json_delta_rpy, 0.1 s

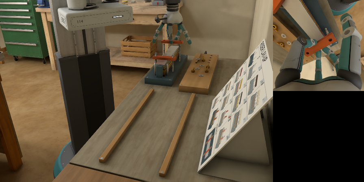R 220 406 112, 0 0 -100, -72 69 0, 24, tips 0 -21 146, 89 -29 145, 12 16 146, -12 16 146, -95 -31 143. Camera 1382 -328 491, -82 37 -44, 43 90 -5

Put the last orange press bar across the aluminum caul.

{"arm": {"position": {"x": -0.4, "y": -0.9, "z": -2.1}, "rotation": {"roll": 0.0, "pitch": 0.0, "yaw": -0.5}, "grip": 0.06}}
